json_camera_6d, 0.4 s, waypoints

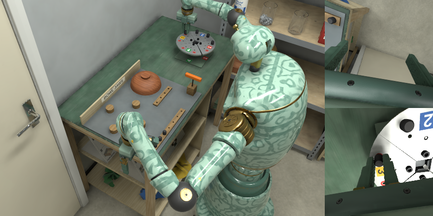R 139 -460 1863, -1 68 73, 89 34 -31, 16. L -111 193 1192, -1 68 73, -39 67 -63, 110. Base. Camera 1178, 2 -68 -74
{"right": {"position": [0.139, -0.460, 1.863], "rotation": [0.460, -0.646, 0.609, 0.888, 0.343, -0.307], "gripper": 0.016}, "left": {"position": [-0.111, 0.193, 1.192], "rotation": [0.921, 0.295, -0.256, -0.390, 0.671, -0.631], "gripper": 0.110}, "base": [0.000, 0.000, 0.000]}

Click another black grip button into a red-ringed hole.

{"right": {"position": [0.139, -0.456, 1.867], "rotation": [0.460, -0.646, 0.609, 0.888, 0.344, -0.306], "gripper": 0.000}, "left": {"position": [-0.111, 0.193, 1.191], "rotation": [0.917, 0.306, -0.256, -0.399, 0.669, -0.627], "gripper": 0.110}, "base": [0.000, 0.000, 0.000]}
